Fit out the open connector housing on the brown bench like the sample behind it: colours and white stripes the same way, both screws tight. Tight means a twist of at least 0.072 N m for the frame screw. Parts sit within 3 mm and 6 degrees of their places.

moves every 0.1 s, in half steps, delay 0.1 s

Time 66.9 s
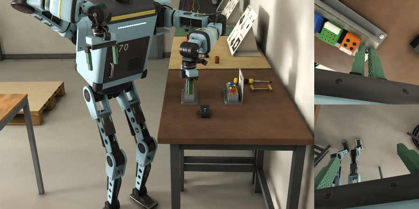C524 R440627633500600501422500437110e366558650 L532681687500600500515500401008e574613751

L500498500500620502500
L500498500502618500500
L500498500500618500500e500490498
L502498500500618500500
L502498500500616500500
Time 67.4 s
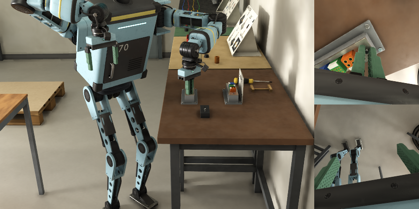C524 R440627633500600501422500437110e366558650 L532681687500600499419500442008e574611751

L502498500502618500500e498492498
L502498500502618500500
L502498500500616500500e500490498
L502498500500616500500
L502498500500616500500
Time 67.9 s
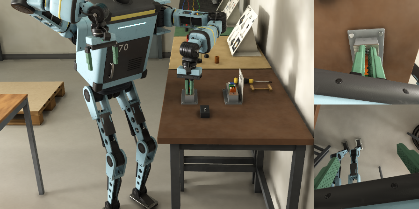C524 R440627633500600501422500437110e366558650 L532681687500600500411500546008e574610750

L502498500500618500500e500492500
L502498500500618500500
L502498500500618500500
L502498500500618500500e500492500
L502498500500618500500
